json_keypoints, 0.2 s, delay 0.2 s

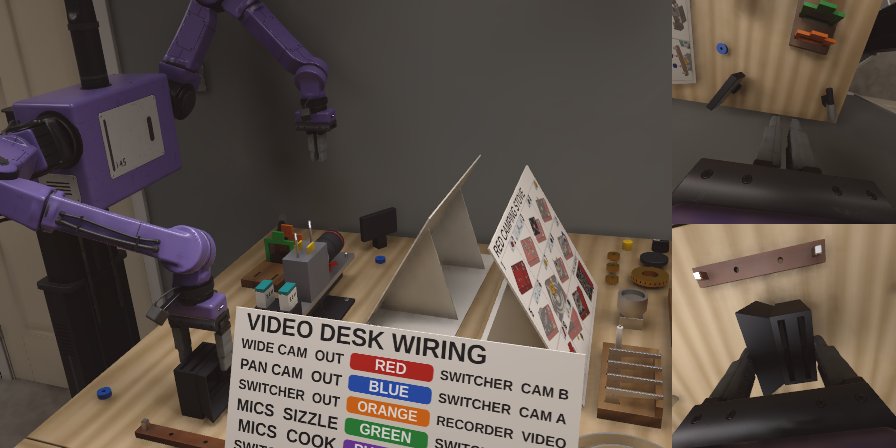R 507 -370 98, 0 0 -100, -100 -1 0, 73. L 430 340 252, 0 0 -100, -100 1 0, 13. Base. Camera 1163 -1229 755, -38 85 -37, 92 38 -8
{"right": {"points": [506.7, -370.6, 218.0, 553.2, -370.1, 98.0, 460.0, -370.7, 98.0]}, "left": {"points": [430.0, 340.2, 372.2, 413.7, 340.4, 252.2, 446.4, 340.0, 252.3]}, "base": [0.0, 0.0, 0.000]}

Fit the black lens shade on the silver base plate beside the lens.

{"right": {"points": [506.9, -370.3, 227.8, 548.2, -370.1, 107.7, 465.1, -370.7, 107.9]}, "left": {"points": [429.9, 340.1, 372.3, 413.7, 340.3, 252.3, 446.4, 339.9, 252.3]}}
